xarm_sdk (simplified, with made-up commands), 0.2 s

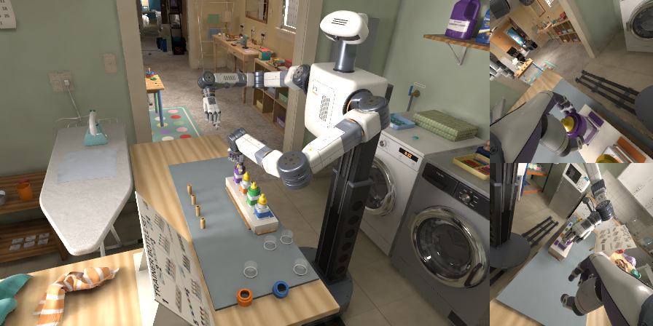R 450 -386 227, 0 0 -100, 0 100 0, 16, tips 15 25 124, 15 69 126, 6 43 74, -10 40 66, -22 39 59. L 410 -128 121, 0 1 -100, 33 94 1, 42, tips 16 -17 124, 23 -74 125, 6 -74 125, -10 -40 58, -21 -40 52. Base. Camera 850 1027 866, -32 -80 -50, -94 35 4
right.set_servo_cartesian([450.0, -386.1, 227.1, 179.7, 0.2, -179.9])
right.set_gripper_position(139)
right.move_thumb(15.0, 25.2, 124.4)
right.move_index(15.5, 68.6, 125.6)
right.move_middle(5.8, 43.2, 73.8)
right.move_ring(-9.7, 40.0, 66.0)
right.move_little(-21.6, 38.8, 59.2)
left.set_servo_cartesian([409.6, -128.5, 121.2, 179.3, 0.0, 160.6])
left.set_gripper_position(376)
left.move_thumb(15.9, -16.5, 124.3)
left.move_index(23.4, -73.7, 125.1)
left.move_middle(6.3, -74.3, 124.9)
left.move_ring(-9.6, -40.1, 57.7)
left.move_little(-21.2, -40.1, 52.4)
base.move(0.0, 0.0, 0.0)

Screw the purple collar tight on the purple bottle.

right.set_servo_cartesian([450.2, -386.5, 226.8, 179.7, 0.2, -179.9])
right.set_gripper_position(138)
right.move_thumb(15.1, 25.1, 124.4)
right.move_index(15.3, 68.3, 125.6)
right.move_middle(5.7, 43.3, 73.5)
right.move_ring(-9.8, 40.0, 66.2)
right.move_little(-21.3, 39.1, 58.4)
left.set_servo_cartesian([410.4, -129.3, 120.2, 179.3, 0.0, 133.6])
left.set_gripper_position(242)
left.move_thumb(16.3, -34.8, 121.2)
left.move_index(22.5, -64.7, 123.3)
left.move_middle(6.4, -65.3, 122.3)
left.move_ring(-10.4, -40.9, 56.3)
left.move_little(-21.0, -40.8, 51.9)
base.move(0.0, 0.1, 0.0)
